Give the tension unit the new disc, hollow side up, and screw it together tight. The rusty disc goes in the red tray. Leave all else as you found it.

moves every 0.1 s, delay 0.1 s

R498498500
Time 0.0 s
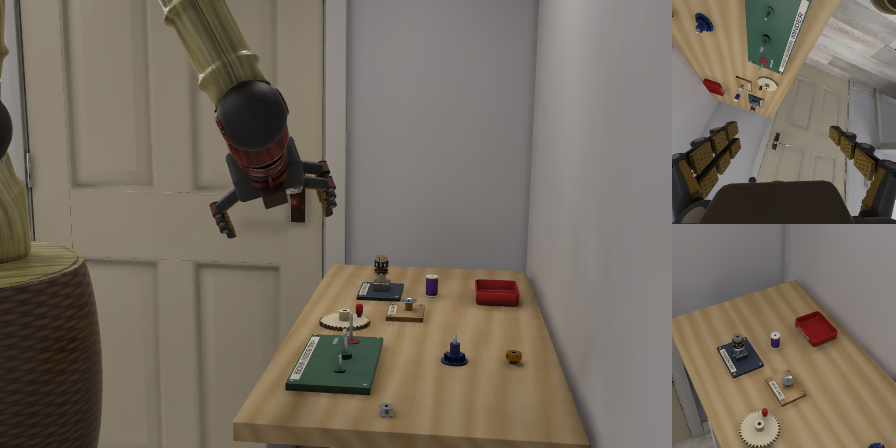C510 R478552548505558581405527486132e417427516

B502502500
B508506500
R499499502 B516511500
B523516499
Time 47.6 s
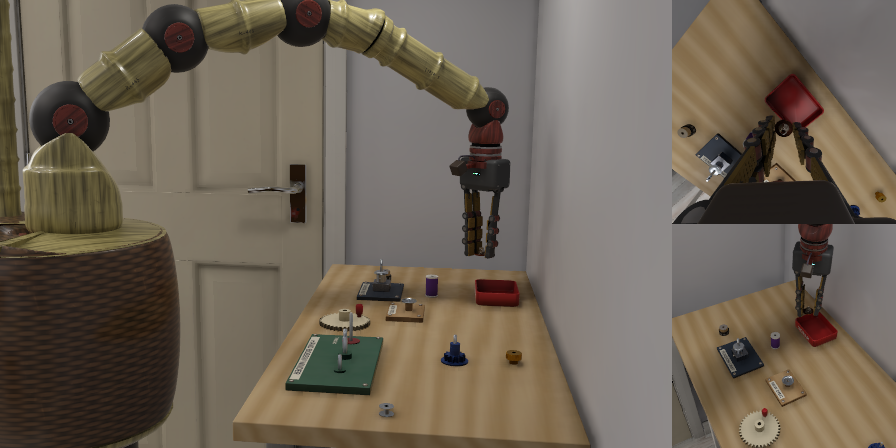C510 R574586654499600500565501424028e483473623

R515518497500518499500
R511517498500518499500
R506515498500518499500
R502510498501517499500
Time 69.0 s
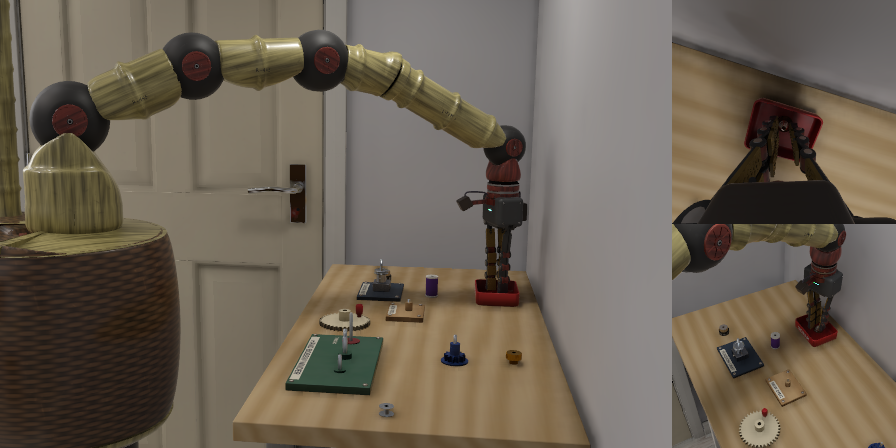C510 R583604654500600500520500402021e490492624

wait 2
R498499500
R498500500
R498502500
R498503500
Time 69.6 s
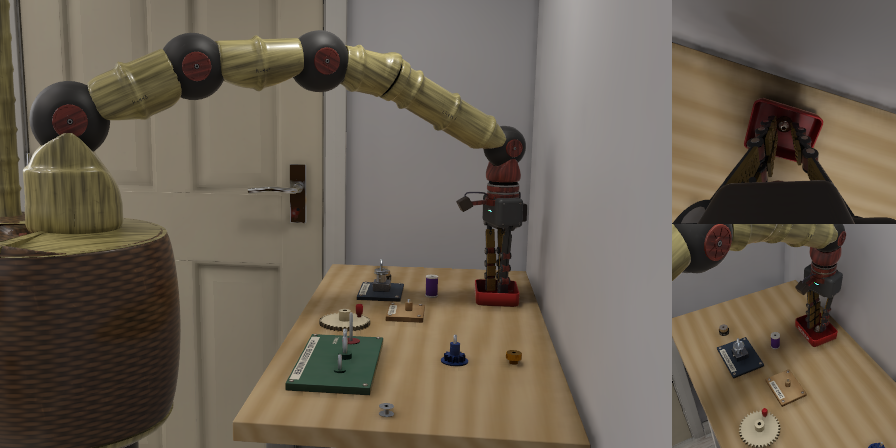C510 R583605654500600500520500402022e490492624

R498502500
R498501500
hold
R498498500500500499488
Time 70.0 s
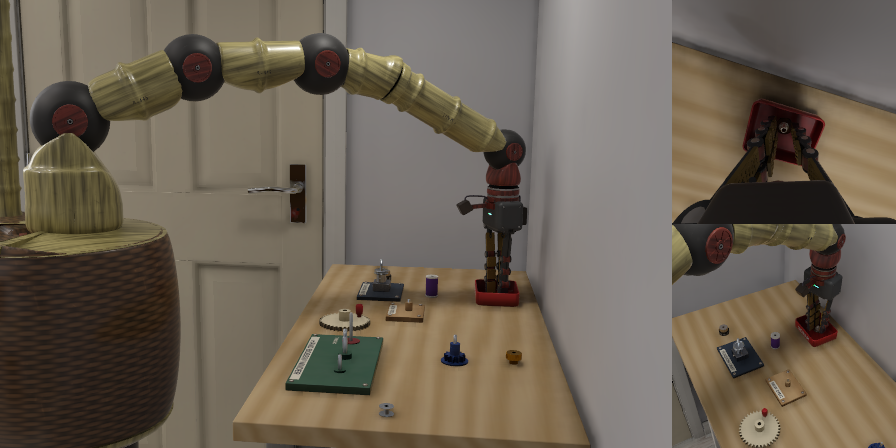C510 R583606654500600500520500402022e490493624

hold
hold
hold
hold
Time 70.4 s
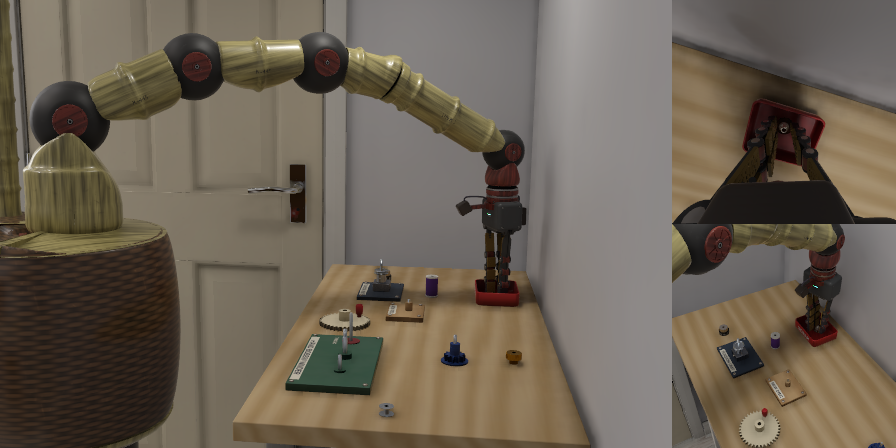C510 R583607654500600500520500402019e490493624

hold
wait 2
R498497500
R498494500
R498491500
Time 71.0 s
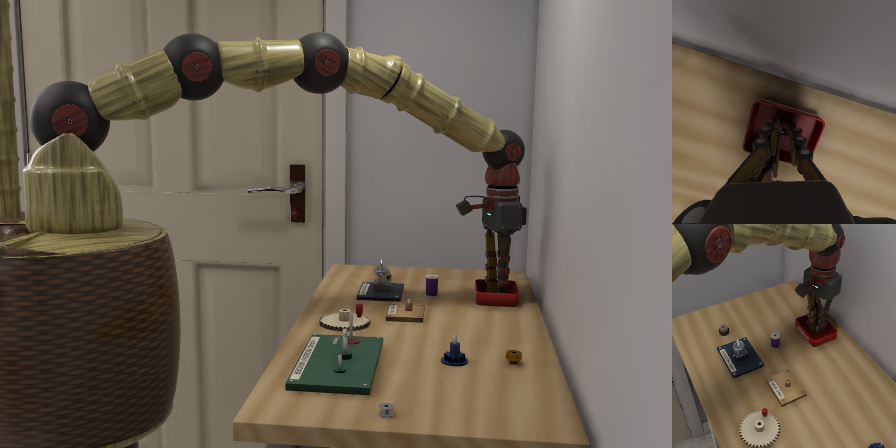C510 R583606654500600500520500402011e490493624

R498489500
R498490499
R498492499
hold
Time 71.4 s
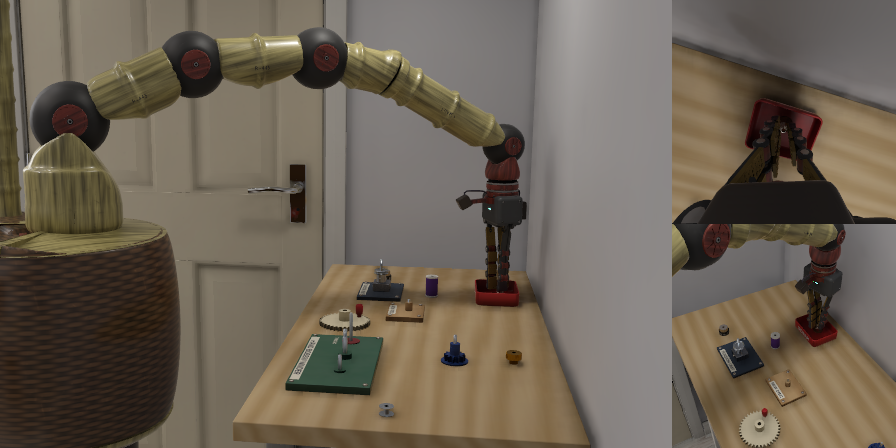C510 R583603654501600500520500402011e490491624

hold
hold
hold
R497494501500499500500
R496489501500498500500
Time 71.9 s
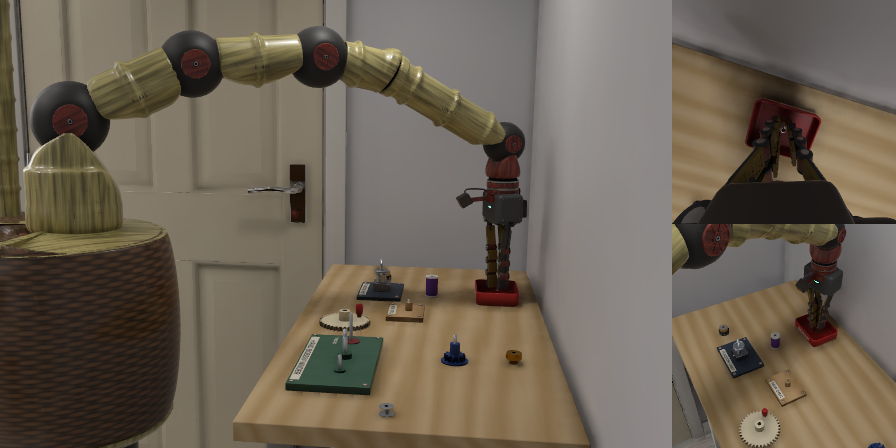C510 R583603653500600500520500402011e490490624

R493479501500495500500
R489472501500491500500
R484465502500487499500
R480463503500485498500
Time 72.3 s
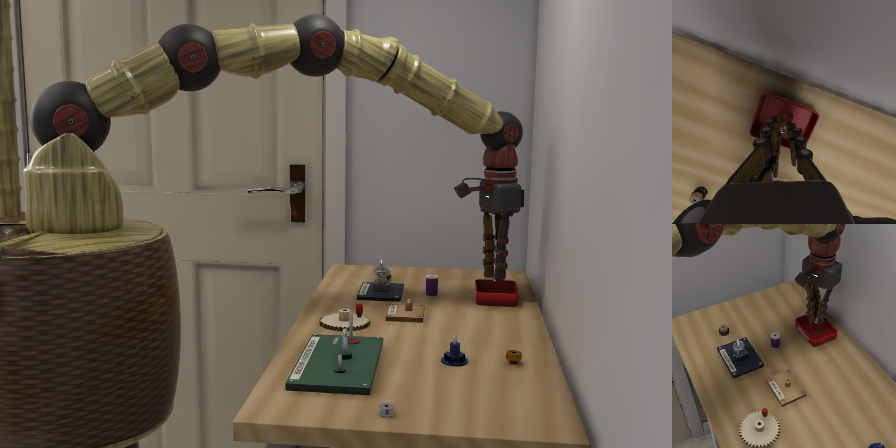C510 R581598654500600500525500403011e487483624

R477466505501486495500
R475472506502488492500
R473478506504490489500
R472482506505492486500
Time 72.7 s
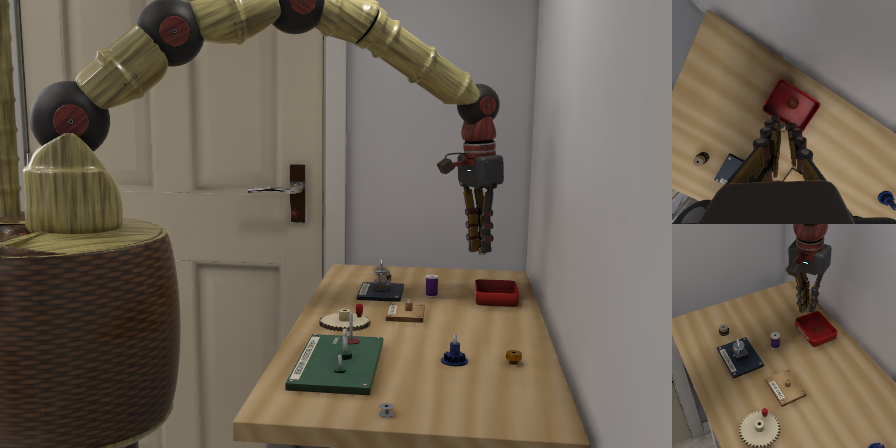C510 R572583656508600502545499411011e477464623

R469485505505494484500
R467486506504493485500
R465489507502491489500
R464494507500490494500
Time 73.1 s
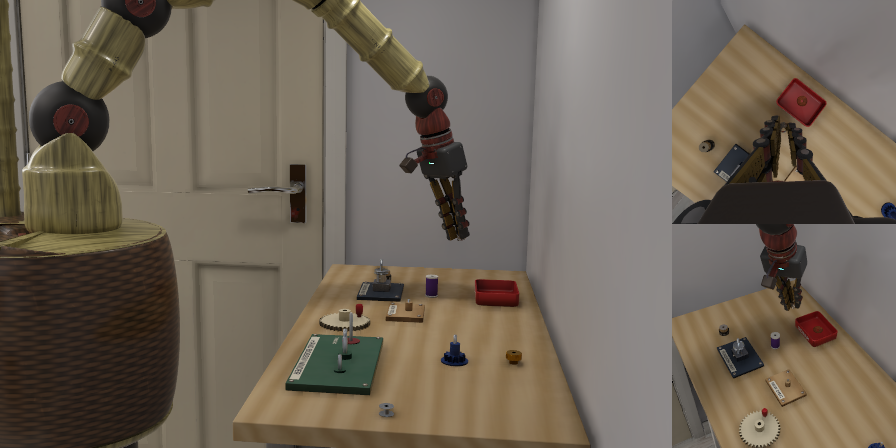C510 R560577658529595511554493416011e461446620

R462501507497489501500
R460505508494489507500
R459509507493490512500
R460511506492491515500
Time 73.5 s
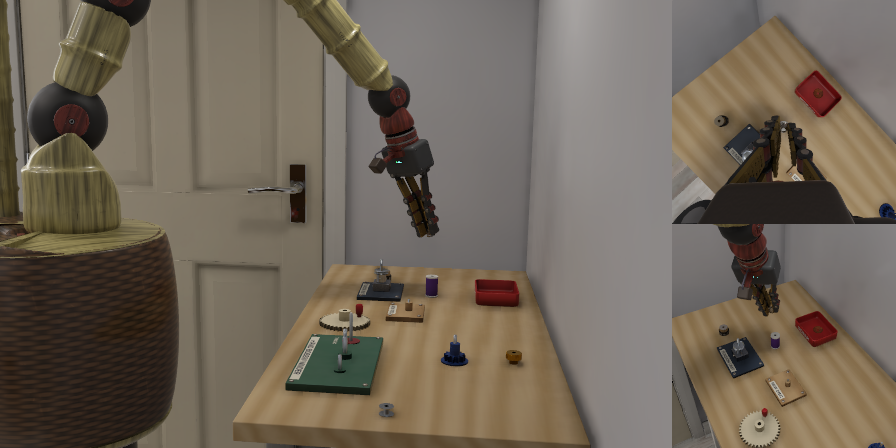C510 R544577661529595512566490426011e453440621

R461512505492491515500
R463511505493491514500
R470510504494489511500
R479510503495487508500
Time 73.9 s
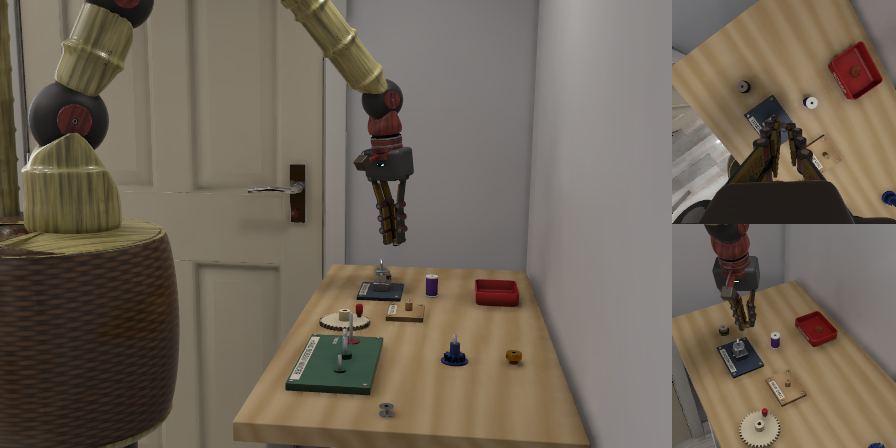C510 R530581664511599505576495435011e453441625

R488509501497486505500
R495507500499486503500
R499505499500489501500
R500503499500493500500
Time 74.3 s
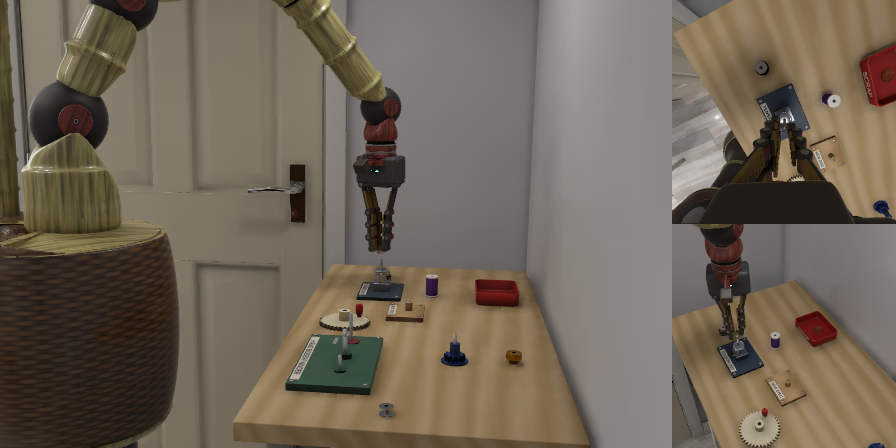C510 R523586665501600500587500450011e454444628

R500500499500496500500
hold
hold
R499498499
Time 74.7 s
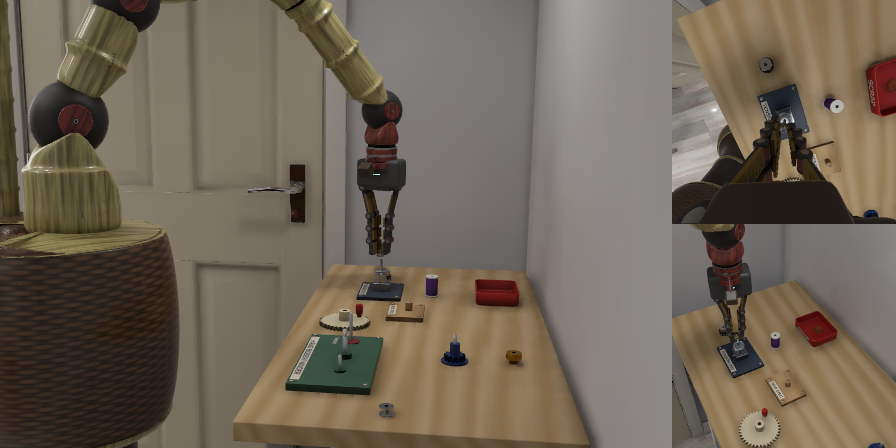C510 R523587665500600500591500459011e455444629

hold
hold
R500499498
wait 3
R500499499
R500500500
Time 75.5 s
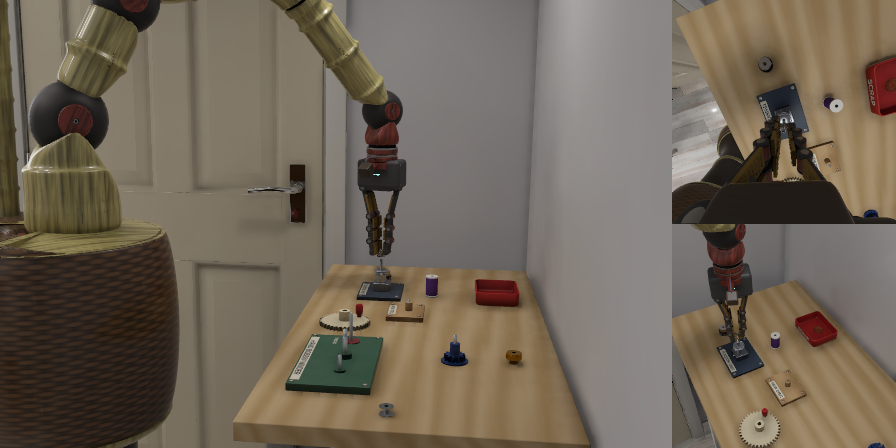C510 R523587664500600500591500459011e455444628

R500502500
R500504500
R499507499
R499509499
